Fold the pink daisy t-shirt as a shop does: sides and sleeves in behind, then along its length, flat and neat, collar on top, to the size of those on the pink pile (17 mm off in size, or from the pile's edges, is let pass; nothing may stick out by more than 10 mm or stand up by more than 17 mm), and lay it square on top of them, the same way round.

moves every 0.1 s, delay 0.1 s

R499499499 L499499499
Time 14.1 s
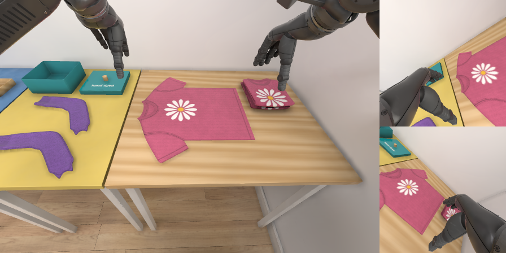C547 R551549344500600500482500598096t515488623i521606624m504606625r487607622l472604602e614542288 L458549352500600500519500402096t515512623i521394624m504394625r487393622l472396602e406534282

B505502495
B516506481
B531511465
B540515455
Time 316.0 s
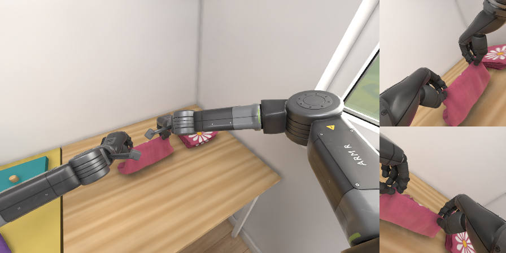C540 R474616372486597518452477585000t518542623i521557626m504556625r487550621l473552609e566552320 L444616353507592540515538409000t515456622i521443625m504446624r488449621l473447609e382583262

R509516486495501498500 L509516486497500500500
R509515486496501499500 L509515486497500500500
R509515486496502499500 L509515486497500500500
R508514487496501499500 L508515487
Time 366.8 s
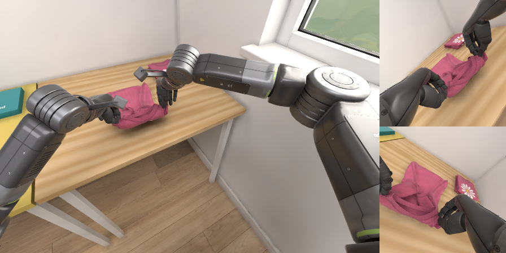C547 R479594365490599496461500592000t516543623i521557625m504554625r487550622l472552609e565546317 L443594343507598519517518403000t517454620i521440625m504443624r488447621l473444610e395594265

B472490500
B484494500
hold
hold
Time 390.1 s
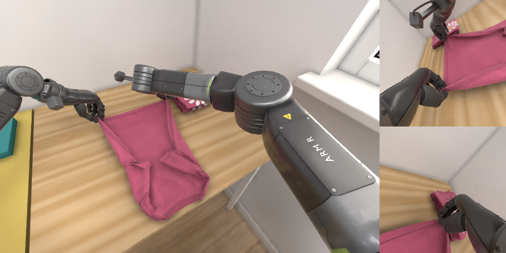C547 R476602386505597522524477594000t515546622i522557626m504555624r487550622l473552609e536548312 L421603353500600500440499420000t518455622i522441626m505443625r488448621l473447610e385573262

R493498499501493500500 L507497508
R493499498501492501500 L508498509
R494499498502492502500 L508498510
R494499499502491502500 L510498510
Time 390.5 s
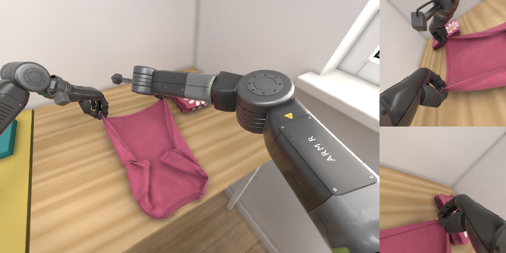C547 R473602386503597524515475596000t515546622i522556626m504555624r487550622l473552609e537548312 L423602356499600500440499420000t518455622i522441626m505443625r488448621l473447610e388573265

R495500500502491502500 L510498510499500501500
R495500500502491503500 L511498511
R496500499501491504500 L511498511499500501500
R498499500501491504500 L511499511499500501500
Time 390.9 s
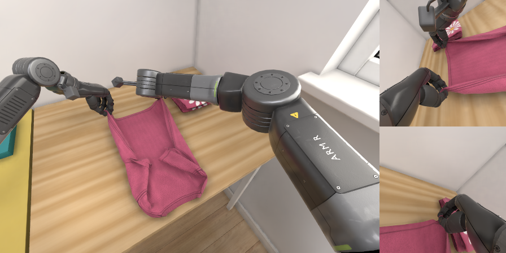C547 R470602386497596527504473596000t515547622i522556625m504555624r487550622l473552609e540548312 L427602361499600498440498420000t518455622i522441626m505443625r488448621l473447610e392571270

R498499501501491504500 L510499511499500502500
R499499501500491504500 L511501511499500502500
R500499502500491504500 L511503510499500501500
R501498502500492504500 L511505510499500501500
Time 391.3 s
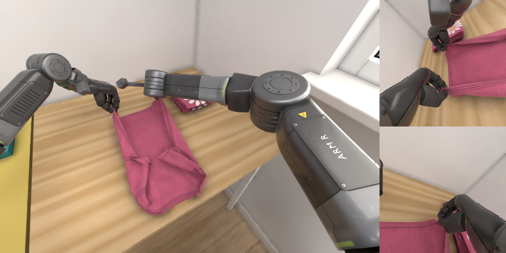C547 R469603387489596526494473596000t515547622i522556625m504555624r487550622l473552609e545548313 L430603365497600497440495420000t517455622i522441626m505443625r488448621l473447610e397570275

R500498501500492504500 L511506510499500501500
R500498500500494503500 L510508509499500501500
R501499500500495502500 L508508507499500501500
R500499500500496501500 L507507505
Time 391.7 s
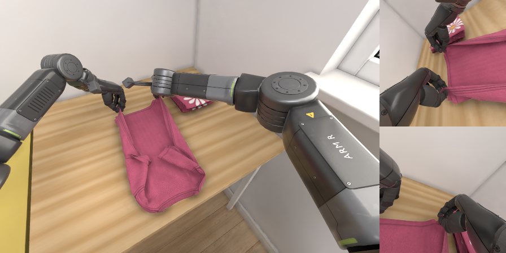C547 R468603388483595525486472595000t515547621i522556625m504555624r487550622l473552609e549549314 L434606369496600495440493420000t517455622i522441626m505443625r488448621l473447610e403569279

L506506504
R501498500500498500500 L505507503499500501500
R501499500500498500500 L504507502
L504506502
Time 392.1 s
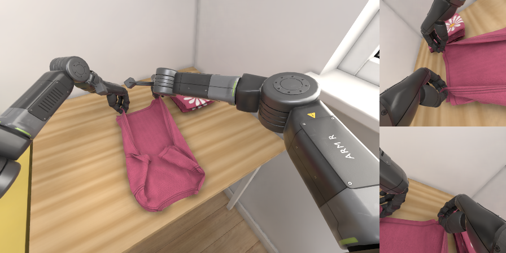C547 R468603388481595524483473595000t515547621i522556625m504555624r487550622l473552609e550549314 L436609371495600493440492420000t517455622i522441626m505443625r488448621l473447610e406570281

R501499499 L503505501
L502505501
R501498499500499500500 L501504500
L502502500
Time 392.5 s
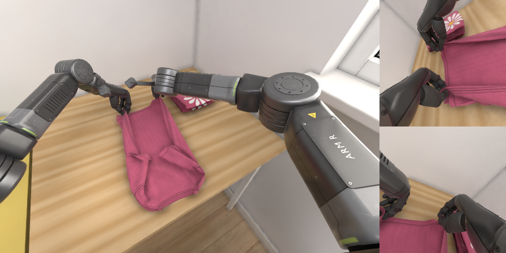C547 R468603388481595524482473594000t515547621i522556625m504555624r487550622l473552609e550549314 L436611372495600493440491420000t517455622i522441626m505443625r488448621l473447610e408570282

hold
L501499499
hold
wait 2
L503499501
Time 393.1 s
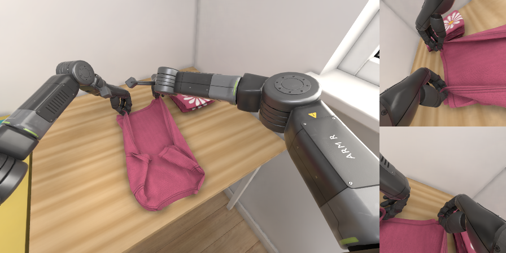C547 R468602388481595524481473594000t515547621i522556625m504555624r487550622l473552609e550549314 L437612372495600493440492420000t517455622i522441626m505443625r488448621l473447610e408571282

L506499503501499499500t500489495i498512496m500504498r500498500l500498500
L508499504502499498500t498503500i499503498m500498499r500492500l499492500
L507500503502499498500t498509502i499500499m500498500l499493500
L506499503502500498500t498516503i500493500m500492501r500492500l500490500
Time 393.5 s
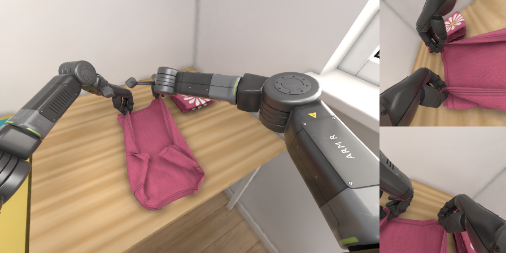C547 R468602388481595524481473594000t515547621i522556625m504555624r487550622l473552609e550549314 L439612373496600495441494420000t516457622i521442625m504442624r488444621l472442610e409571282

L505498503503500498500t498512502i500495501m500496501r500496500l500495500
L505498502503500498500t499510500i500493500m500493500r500492500l501493500
L505498501503500498500t500505500i500496500l500495500
L504498501
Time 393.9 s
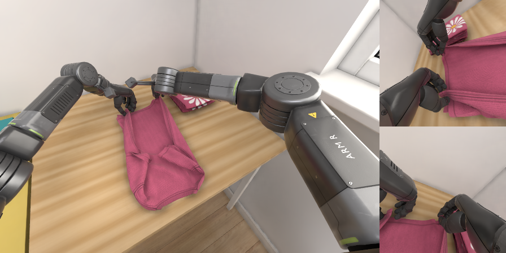C547 R468602388481595524481473594000t515547621i522556625m504555624r487550622l473552609e550549314 L441612375499600498441498420021t514472624i521435625m504435625r488435621l472434610e410572282

Lt501501500
L501499499
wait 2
L500491498501500500500
L500484498
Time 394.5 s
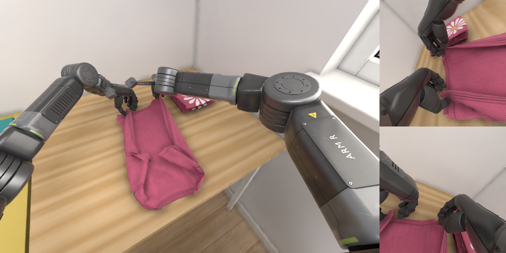C547 R468602388481595524481473594000t515547621i522556625m504555624r487550622l473552609e550549314 L441612375500600499441499420025t515474624i521433625m504433625r488432621l472431610e410572282

L500477497
L500477496e496488501
L499477494501500500500
L498480492
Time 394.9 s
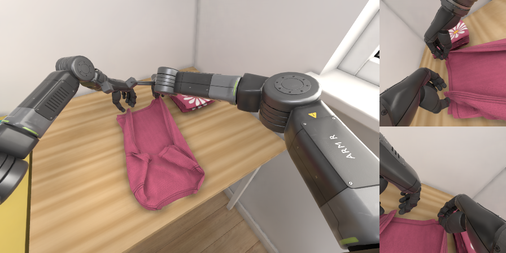C547 R468602388481595524481473594000t515547621i522556625m504555624r487550622l473552609e550549314 L441605375500600500441500420025t515474624i521433625m504433625r488432621l472431610e408570282

L495481489501499500500
L494481485501497499500
L491482480501496499500
L489483476500496499500
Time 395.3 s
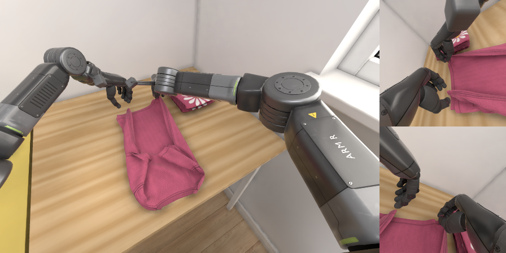C547 R468602388481595524481473594000t515547621i522556625m504555624r487550622l473552609e550549314 L439598371500600502442502419025t515474624i521433625m504433625r488432621l472431610e403568279

L487484473500495500500
L486486470500494500500
L485489468500493500500
L484490468501493499500
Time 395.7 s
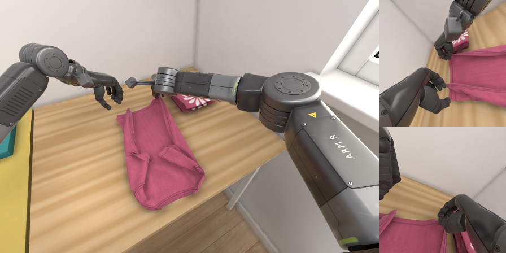C547 R468602388481595524481473594000t515547621i522556625m504555624r487550622l473552609e550549314 L434593361501600502448502415025t515474624i521433625m504433625r488432621l472431610e393569272

L484493468500493499500
L485495469500494500500
R501499499 L487497471500494500500
L489497476500495500500e484498478
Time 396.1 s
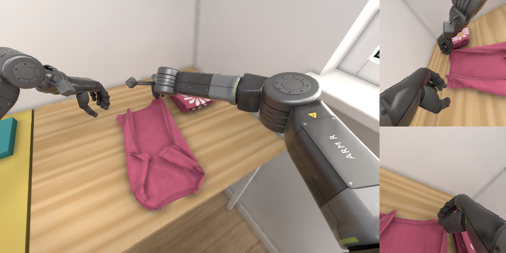C547 R468602388481595524481473594000t515547621i522556625m504555624r487550622l473552609e551549314 L428590350501600503456504410025t515474624i521433625m504433625r488432621l472431610e384570261

L494498485
hold
L502499498500500500500
hold
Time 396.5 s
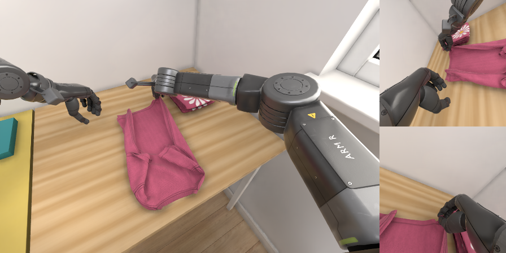C547 R468603388481595524481473594000t515547621i522556625m504555624r487550622l473552609e550550314 L425590343501600504460504408025t515474624i521433625m504433625r488432621l472431610e379570256

hold
hold
R499498498500502500500
R497499497501504500500
R495499496502505499500
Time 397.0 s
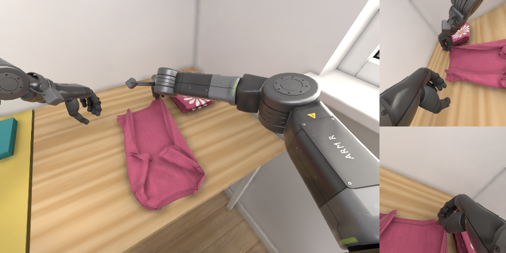C547 R468603388481595524482473594000t515547621i522556625m504555624r487550622l473552609e550550314 L425590343501600504460504408025t515474624i521433625m504433625r488432621l472431610e379570255

R495500496502505498500
R494501496501506498500
R494502496501507498500
R493503495502507498500
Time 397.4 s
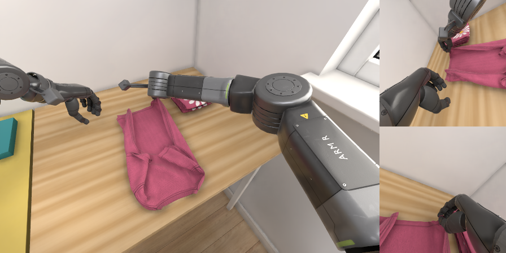C547 R466603387485595527488471595000t515547621i522556625m504555624r487550622l473552609e546550314 L425590343501600504460504408025t515474624i521433625m504433625r488432621l472431610e379570255

R493503496502507497500
R493504495502507497500
R493504496502508497500
R493505495502508498500e479510495
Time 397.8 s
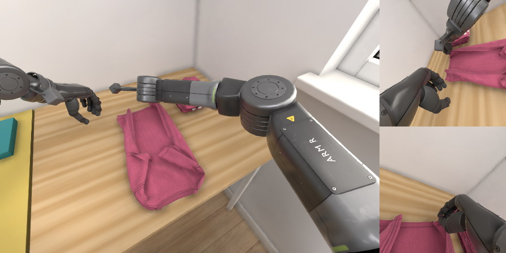C547 R463605386491595530496470595000t515547621i522556625m504555624r487550622l473552609e539551312 L425590343501600504460504408025t515474624i521433625m504433625r488432621l472431610e379570255

R494505496501507498500e480513494
R494507496501506498500e481515494
R495507496501506497500e480513493
R495509496502506497500e480514492
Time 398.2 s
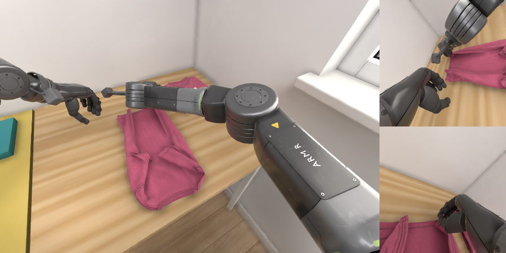C547 R461608385497595532504468595000t515547621i522556625m504555624r487550622l473552609e532555310 L425590343501600504460504408025t515474624i521433625m504433625r488432621l472431610e379570255

R496507496502505498500e482513493
R496506497501504499500e485512492
R498505497501503499500e487510494
R499503498500502499500e490507495
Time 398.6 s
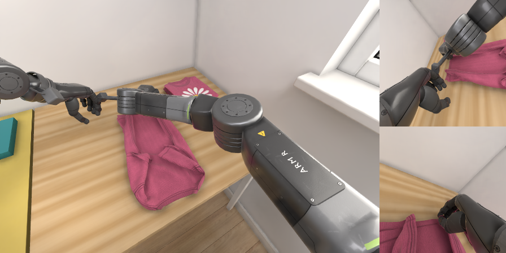C547 R459611384502594534510466594000t515547621i522556625m504555624r487550622l473552609e526559308 L425590343501600504460504408025t515474624i521433625m504433625r488432621l472431610e380570256

hold
hold
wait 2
R500499497t503516492
R497500495499500500500t502510496i499490496m501496499r500502500l500502500
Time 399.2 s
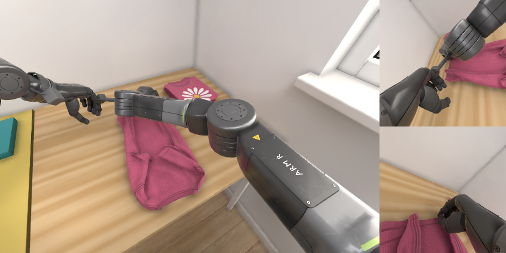C547 R458612384504594534511466593000t515547621i522556625m504555624r487550622l473552609e524561307 L425590343501600504460504408025t515474624i521433625m504433625r488432621l472431610e380570256

R496500494498500500500t501495501i499499499m500503500r500508500l500506500
R496499494497500500500t500490503i499501500m500503501
R497498495497500500500t500482503i499507500m500509501r501511500l500512500
R496498495497500501500t500488502i500504500m500504500r500504500l500505500
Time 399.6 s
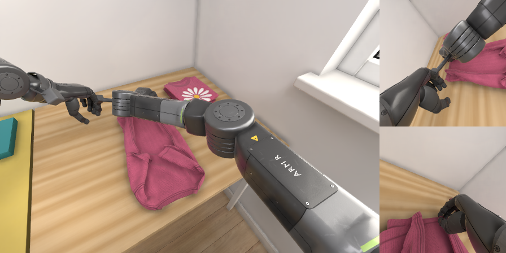C547 R457612382504595532511468594000t515542623i521557625m504557625r487557622l473557609e522561306 L425590343501600504460504408025t515474624i521433625m504433625r488432621l472431610e380570256

R496498494t500490501i500507500m500506500r500507500l500508500
R497498494498500501500t500495500i500505500m500505500r500506500l500506500
hold
R500498498499500500500
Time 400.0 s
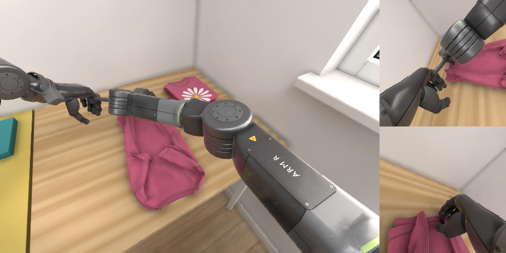C547 R455612380503596529511471595021t515528625i521565625m504564625r487565622l472567609e521560306 L425590343501600504460504408025t515474624i521433625m504433625r488432621l472431610e380570256

hold
hold
hold
R502498500 L498498494500499500500
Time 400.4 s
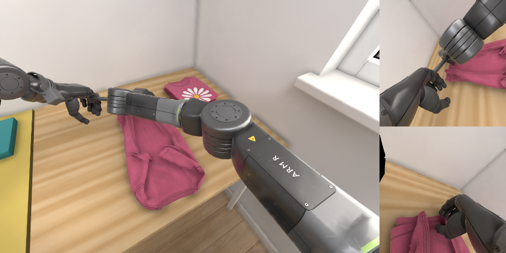C547 R454612380503596528511472595025t515527624i521566625m504567625r487568622l472569609e520560306 L425590343501600504460504408025t515474624i521433625m504433625r488432621l472431610e380570256

R502497500 L495498488500497500500
R502495500 L493498484500496500500
R502494499 L494498484500496500500
R503492499500499500500 L496498486499497500500
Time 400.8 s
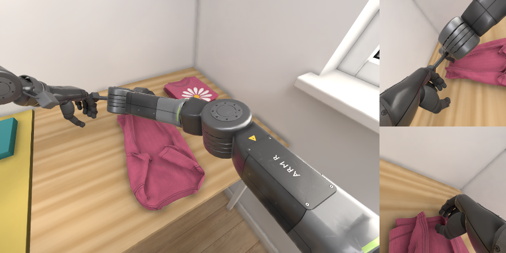C547 R454611380503596528511472595025t515527624i521566625m504567625r487568622l472569609e521560306 L423590339501600504463504407025t515474624i521433625m504433625r488432621l472431610e378570252

R503490500499498500500 L498498487499497500500
R503486500498497500500 L500498489500497500500
R503483499498496501500 L502498491500497500500
R503481499498495501500 L504498492500497500500
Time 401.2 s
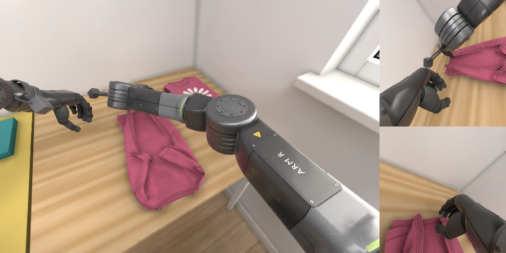C547 R455608380503596527509473596025t515527624i521566625m504567625r487568622l472569609e522558307 L422589335501600503467504406025t515474624i521433625m504433625r488432621l472431610e375569248

R505482500497495500500 L506498492500497500500
R507484498497494500500 L506498493500497500500
R509484496497494500500 L505498493500497500500
R513485493497493500500 L505498493500497500500
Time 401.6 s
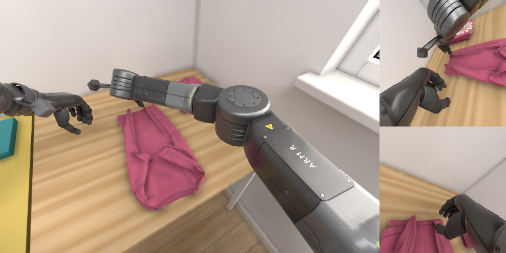C547 R457601380500597523501477597025t515527624i521566625m504567625r487568622l472569609e527554309 L423589332501600504471504404025t515474624i521433625m504433625r488432621l472431610e374569247

R516485491497493500500 L506498493500497500500
R520486489496493500500 L506498494
R521487487496492500500 L506499494500498500500
R524488485496492500500 L506499495500497500500
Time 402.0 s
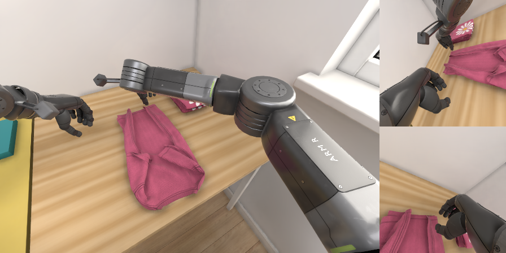C547 R463596376499598518492481598025t515527624i521566625m504567625r487568622l472569609e538551312 L425589330501600504475504403025t515474624i521433625m504433625r488432621l472431610e374569246

R525489484496492500500 L507499495
R525490484496493500500 L508498495500498500500
R525491484496493499500 L508498496500498500500
R524491484497493499500 L509498497500498500500
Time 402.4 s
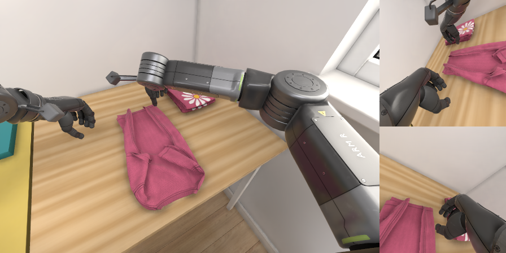C547 R471593370497599514482486597025t515527624i521566625m504567625r487568622l472569609e552548314 L427589328501600504478504403025t515474624i521433625m504433625r488432621l472431610e374569246

R523492485497493499500 L510498497500498500500
R521494487497494500500 L510498497500498500500
R518495488497495500500 L510498498500498500500
R512497492 L507499499
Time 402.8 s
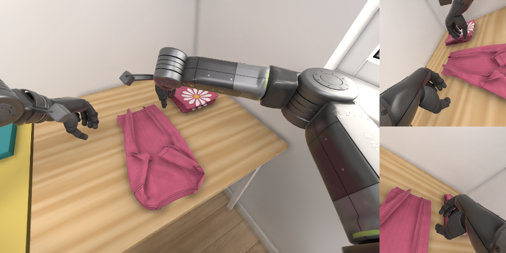C547 R480590365497599510473490596025t515527624i521566625m504567625r487568622l472569609e563546314 L430589328501600504481504402025t515474624i521433625m504433625r488432621l472431610e375570248

hold
L501499499
hold
hold
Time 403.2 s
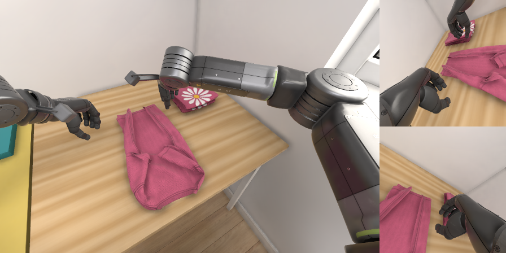C547 R482590364497600508472491596025t515527624i521566625m504567625r487568622l472569609e567546313 L432589327501600504481504402025t515474624i521433625m504433625r488432621l472431610e375570249

B496499500
B485495500
B469490500
B455486500
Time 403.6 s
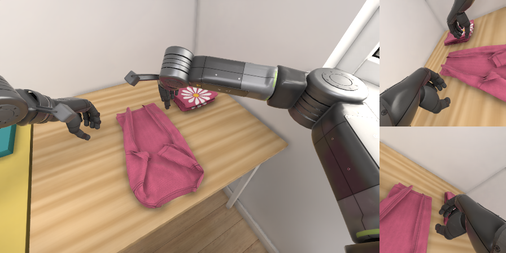C547 R482591363497600508472492596025t515527624i521566625m504567625r487568622l472569609e567546313 L432589327502600503481503402025t515474624i521433625m504433625r488432621l472431610e376570248

R504494494501500500500 B448484501
B449484501
B456486501
B468490500
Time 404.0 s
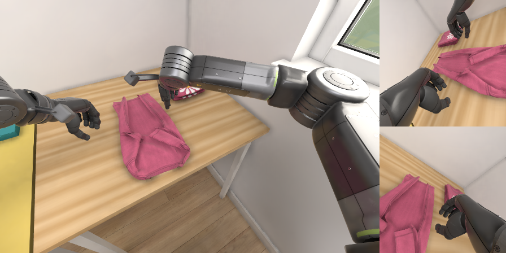C547 R482589363497600509472491595025t515527624i521566625m504567625r487568622l472569609e567546314 L432588327501600504481504402025t515474624i521433625m504433625r488432621l472431610e375570250

B485495500
hold
hold
hold
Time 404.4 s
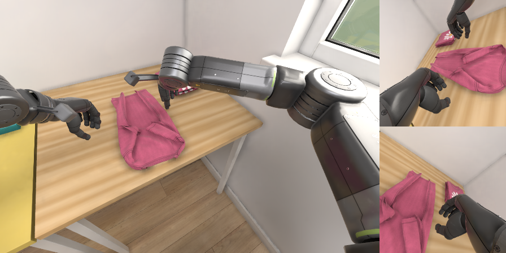C547 R481590364497600509472491596025t515527624i521566625m504567625r487568622l472569609e566546314 L431589328501600504481504402025t515474624i521433625m504433625r488432621l472431610e375570250

hold
hold
hold
hold
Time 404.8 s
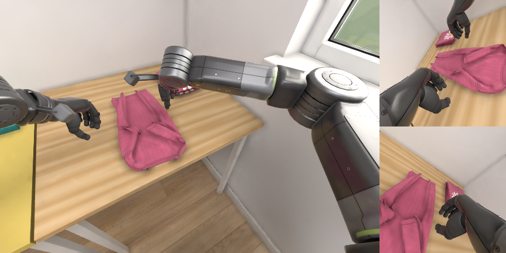C547 R482590363497600509472491596025t515527624i521566625m504567625r487568622l472569609e567546314 L432588327501600504481504402025t515474624i521433625m504433625r488432621l472431610e375570249

hold
hold
hold
R500499498500503500500i500501500m500501500l500501500 L501499499t500502500i500498500m500498500r500498500l500497500
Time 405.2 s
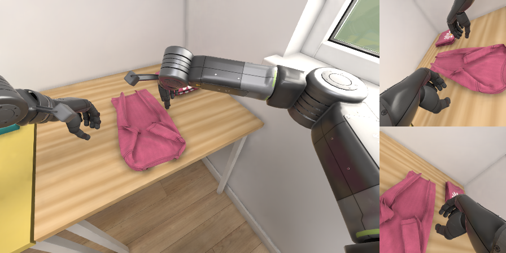C547 R482590363498600508472491596025t515527624i521566625m504567625r487568622l472569609e567546313 L432589327501600504481504402025t515474624i521433625m504433625r488432621l472431610e375570249

R499499497500506500500 L500499500500501500500
R497500497500508500500
R496500497500509500500 L499499500501501500500
R496502496499511500500 L500500500501501500500
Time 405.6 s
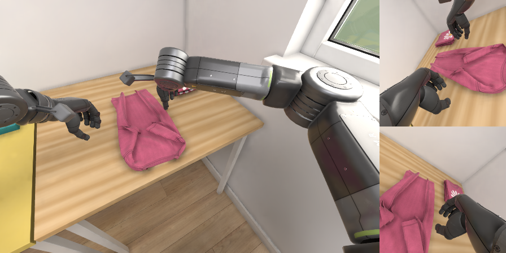C547 R481590363498600508479491597026t515527624i521567625m504568625r487568622l472570609e565546314 L431589328501600504480504402029t515475624i521431625m504431625r488430621l472428610e375570249

R496502496499512500500 L500500500501502500500
R496503496499512500500 L500500500500502500500
R495504496499512500500 L499500500500502500500
R495506495499513500500 L499500500500502500500
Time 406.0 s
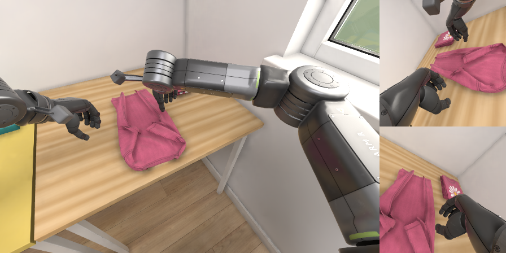C547 R479591362499600507495493600026t515527624i521567625m504568625r487568622l472570609e559546314 L431589328502600504478505403029t515475624i521431625m504431625r488430621l472428610e375570248

R496507496499514500500 L499500500501502500500
R496508495499514500500 L499500501501502500500
R496509496498514500500 L499500501501502500500
R496509496498514500500 L500499501501502500500
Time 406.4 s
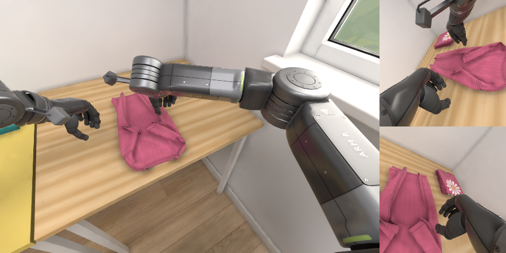C547 R477595360501600506513494599026t515527624i521567625m504568625r487568622l472570609e552547314 L430590329502600505476505403029t515475624i521431625m504431625r488430621l472428610e375570247

R496509497498514500500 L500499501501502500500
R496509497499514500500 L499500501500502500500
R497510497499513501500 L499500500500502500500
R498510497499512501500 L499500500501503500500
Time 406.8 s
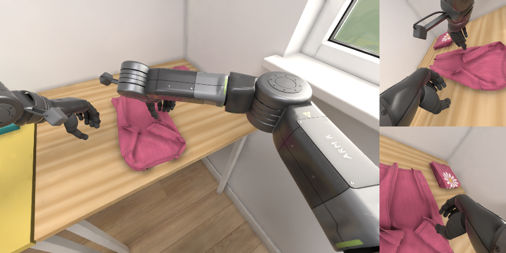C547 R475599359501600503532497595026t515527624i521567625m504568625r487568622l472570609e544549314 L429590329502600505473506404029t515475624i521431625m504431625r488430621l472428610e375571247

R498510497498512501500
R498510497498511500500 L500500501500502501500
R498511497499510500500 L500500501
R499512498499509501500 L500500500500502500500
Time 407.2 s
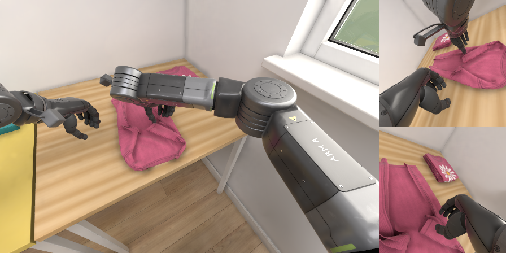C547 R474603358501600501546499589026t515527624i521567625m504568625r487568622l472570609e539551313 L429591330502600506470506405029t515475624i521431625m504431625r488430621l472428610e374571246

R500511499499508501500 L500499500
R500510499499507501500 L499499500501501500500
R500508498499506501500 L500499500501501500500
R501505499
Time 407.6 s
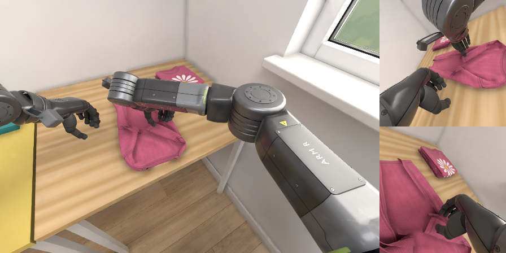C547 R473608358500600499555501583026t515527624i521567625m504568625r487568622l472570609e535554312 L428591330502600506468507405029t515475624i521431625m504431625r488430621l472428610e374571246

R501501499 L501499499
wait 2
R500499499
R500501500
R499502500
